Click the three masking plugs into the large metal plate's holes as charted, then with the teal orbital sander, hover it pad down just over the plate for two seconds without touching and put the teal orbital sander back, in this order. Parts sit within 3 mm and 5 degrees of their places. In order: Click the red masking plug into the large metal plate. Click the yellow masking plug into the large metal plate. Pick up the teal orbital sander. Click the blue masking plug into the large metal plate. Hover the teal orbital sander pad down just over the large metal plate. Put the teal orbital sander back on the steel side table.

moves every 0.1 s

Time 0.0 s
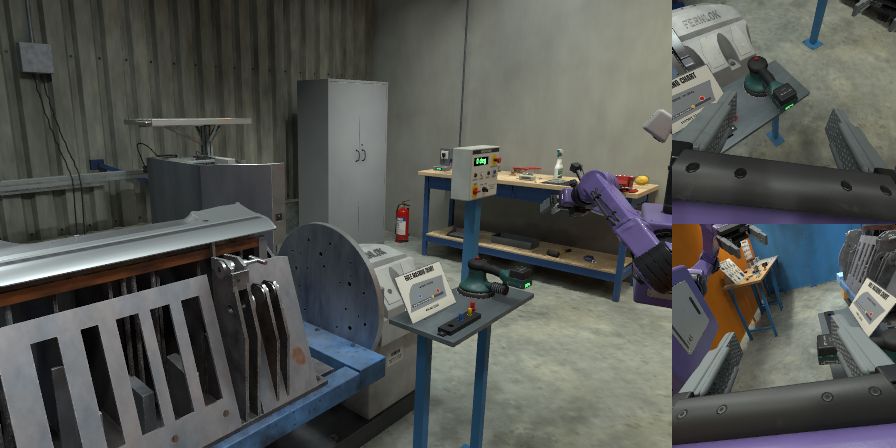C513 R721599712437507423423506563094e827618716 L673581625493550586599511502094e675586500

R500500500500500500497
R486494501498502499500 L492503502500498500500
R465485503494506498500 L480509506499495499495
R445477504492509498500 L469515509499492498500e493498506
R433476505491511497495 L462519511498491497497
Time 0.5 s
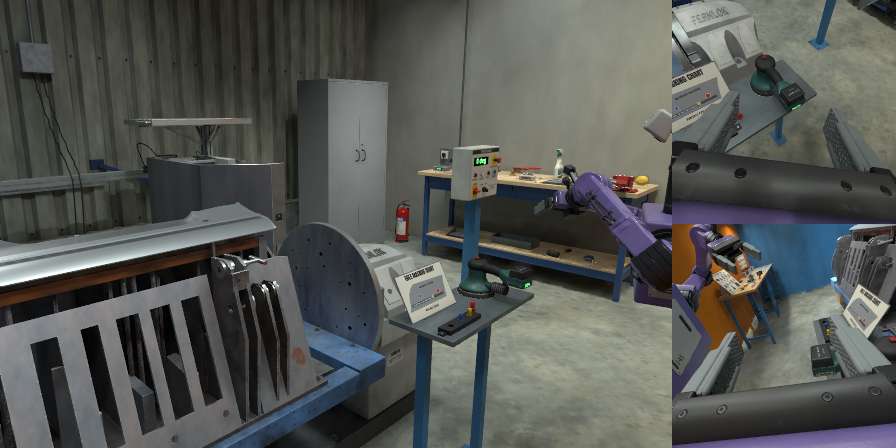C513 R710594713433504426427511567086e823614720 L667584627489551586599510507086e674585501

R427479504491513497500 L462522512498490497500
R426484502491514496497 L463523511498490498500
R426490500492516495500 L465525511498490498500
R425495498494516495497 L466526510499490498495
R425501496495517494500 L466528510499490498500
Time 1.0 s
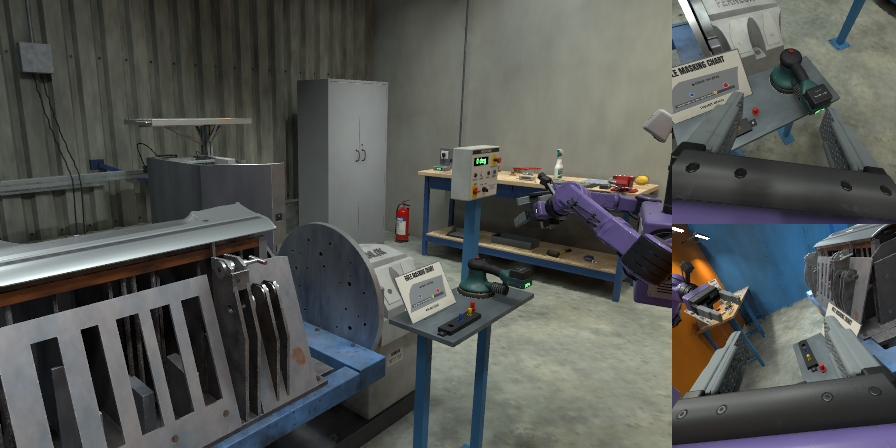C513 R681589713421501439441523577080e809597731 L652593632480553582598507520081e670583505

R425507493496517494497 L468530510499491498500
R426513490497517493500 L470532508498491498500
R429519488498517493497 L474535506498490498495
R432524484499517492500 L478537504498490498500
R435529481499517491497 L480539503498490498497
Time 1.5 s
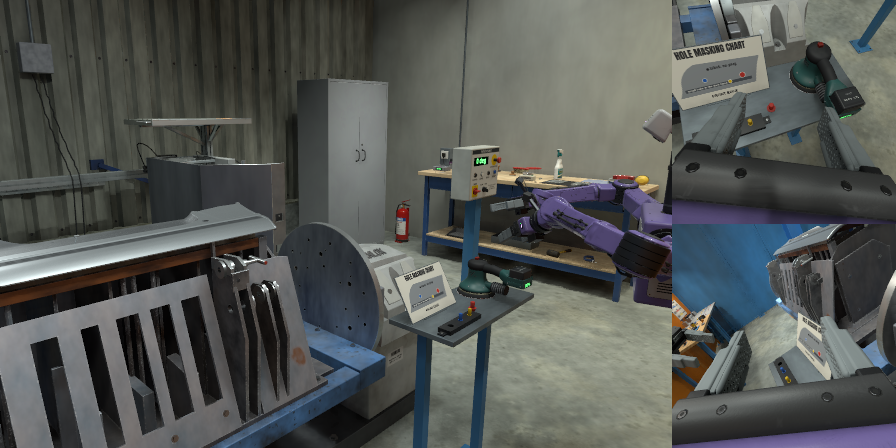C513 R652595708410507458462530587071e787583736 L641607635471556577595505532073e667581508

R439534476500517490500 L482540501498490498500
R443539473502517490500 L483541500498489498497
R448543469503517489500 L485542499499489498500
R454546466504517489495e439508490 L487542498498489498500
R460548463504516488500e439505485 L489542496498489498500
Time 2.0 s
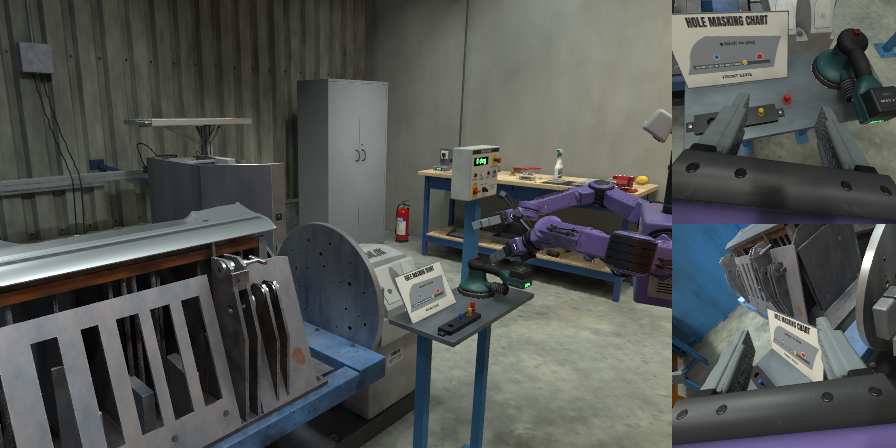C513 R630611697405522479487531594066e763584735 L634624635462559571589503546070e663581512

R466551461505516487497 L490542494498488498494
R473554459505515486500 L491543493498488497500
R480556458506515485497 L492543492498487497497
R487559457507515485500 L489542493498487497500
R494560458508514484497 L484539496498487497497
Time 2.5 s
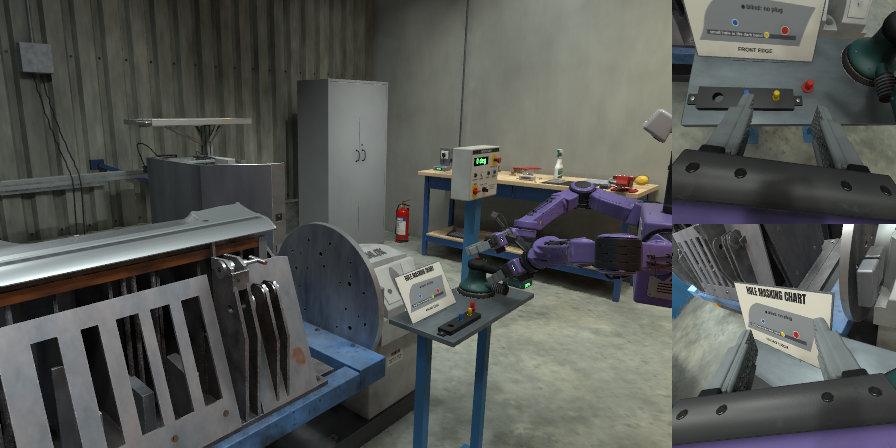C513 R620633680409541501512524596057e740584725 L630641632452563562580501560058e659583517

R503561460509514482500 L479537500498488497500
R511561464509513481500 L477536502498489497497
R519559470510513480500 L476537503498489498500
R526556476510512479500 L476536503498489498500
R524542484508509483500 L481529503498491498500
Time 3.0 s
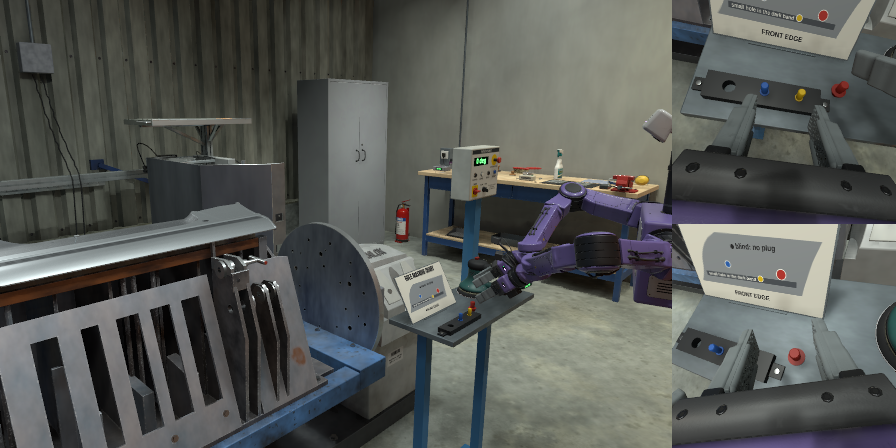C513 R625657667425562523533505594057e722584708 L620656633446566552569500572055e653585527

R517525491505506489497 L489518502
hold
R503503499 L500502500
hold
R500500500
hold
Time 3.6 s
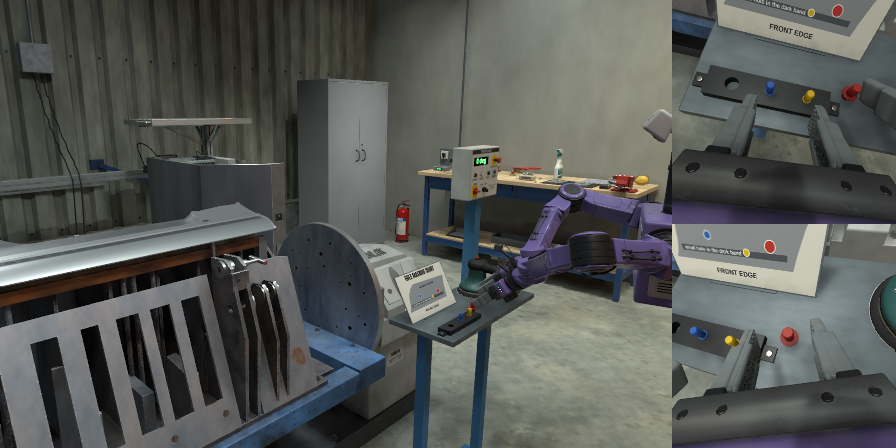C513 R628661666430566527536500593054e719584703 L618659633445567549567500575055e651586530

hold
hold
R492512504500500500490
R483524507500500500483
R480532509
R482531507500499500497
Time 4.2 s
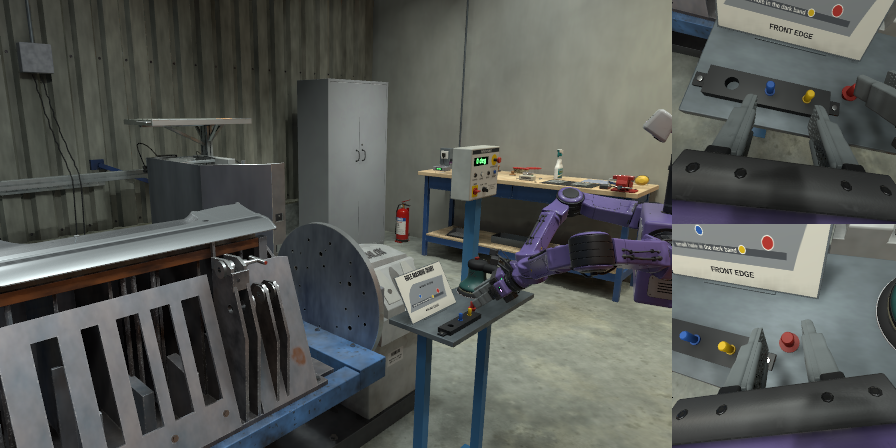C513 R626665667430566527536500593037e717589702 L619659633445567549567500575055e651586530

R489526505
R494522503
R497514502
hold
hold
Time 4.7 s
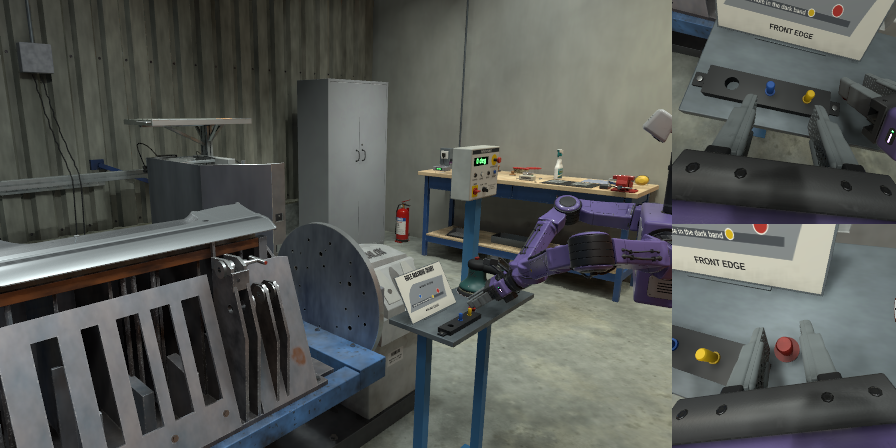C513 R621675669430566527536500593034e715595700 L618659633445567549567500575055e651586530

R500501500500500500466
hold
hold
hold
R500497500
R500485499
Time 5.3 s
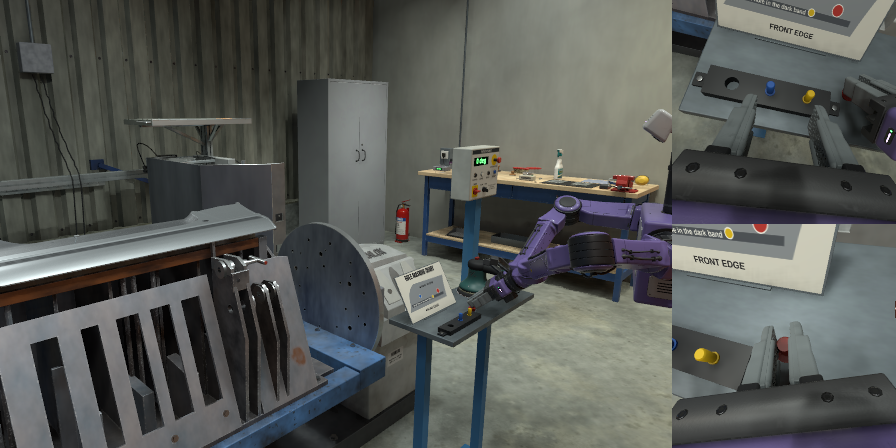C513 R621675669430566527536500593015e715595700 L618659633445567549567500575055e651586530

R501470500
R502457500500501500500
R505450502500502500500
R508444503500503500500e511461505
R511439505500505500500 L500499502
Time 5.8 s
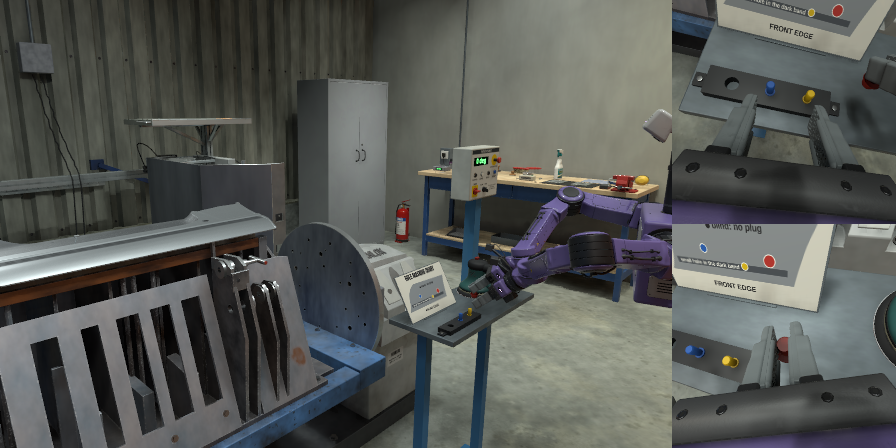C513 R622659669430566528537500593015e718585703 L618659633445567550567500575055e651586530

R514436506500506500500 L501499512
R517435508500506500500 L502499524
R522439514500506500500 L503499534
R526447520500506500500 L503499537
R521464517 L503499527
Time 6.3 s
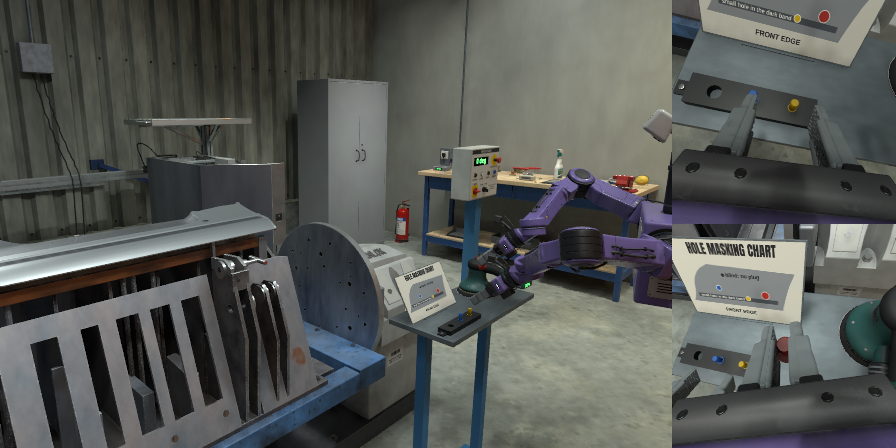C513 R630634674432566533544500590015e727569707 L619659642445567549567500575055e648585539

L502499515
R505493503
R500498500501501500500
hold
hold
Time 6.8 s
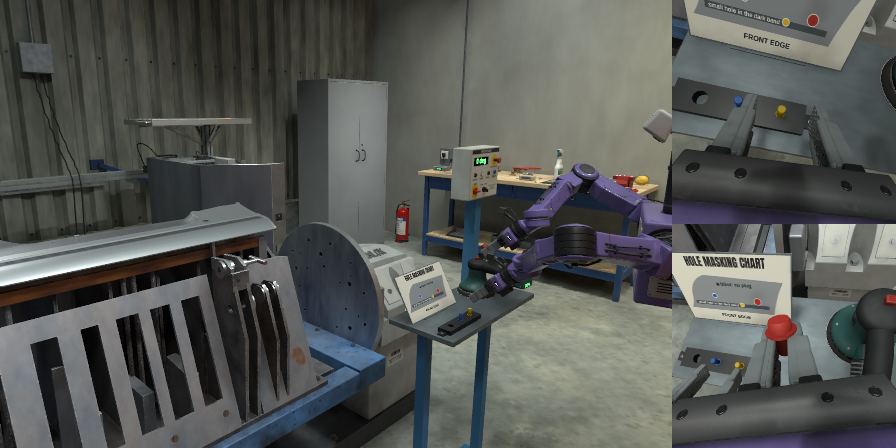C513 R633630676433566535546500589014e730566708 L619659646445567549567500575055e647585543

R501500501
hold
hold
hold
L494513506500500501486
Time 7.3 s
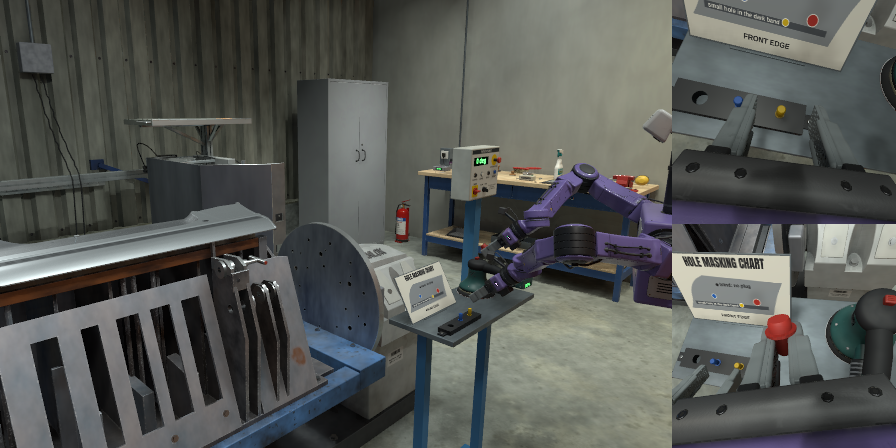C513 R633630676433565535547500588015e730566708 L619659646445567549567500575055e647585543

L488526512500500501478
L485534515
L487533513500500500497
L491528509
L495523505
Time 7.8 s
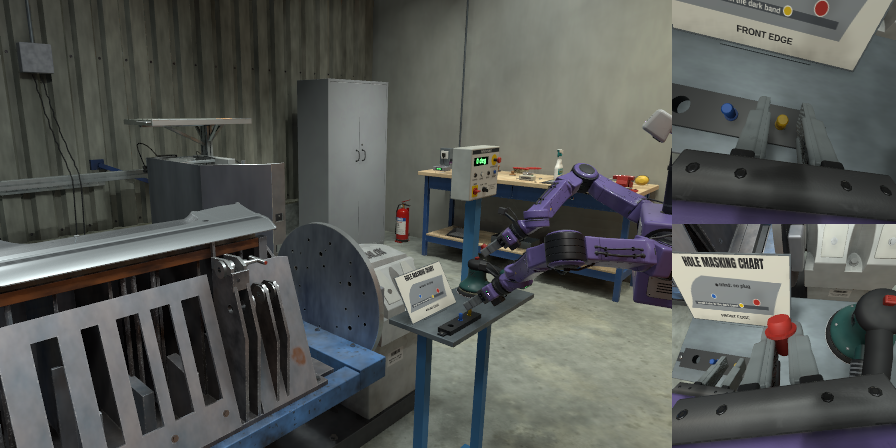C513 R633630676433565535547500588015e730566708 L614670650444567549567500575030e645591550

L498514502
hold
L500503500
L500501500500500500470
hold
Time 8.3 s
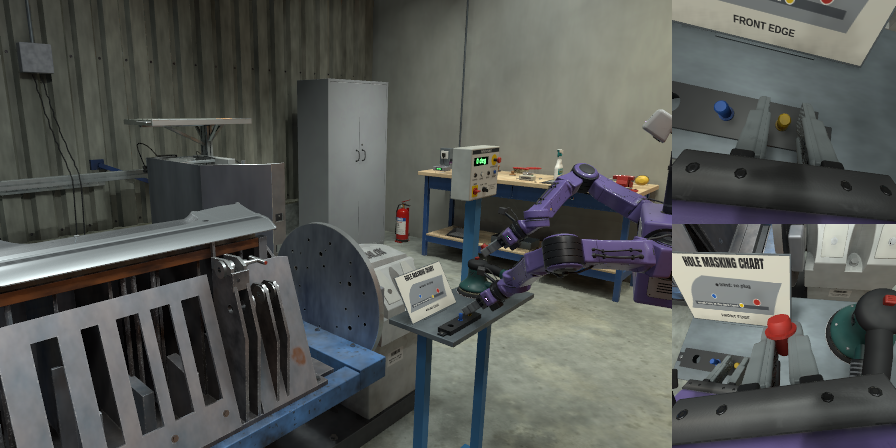C513 R633630676433565535547500588015e730566708 L614674651444567549566500575029e645593552

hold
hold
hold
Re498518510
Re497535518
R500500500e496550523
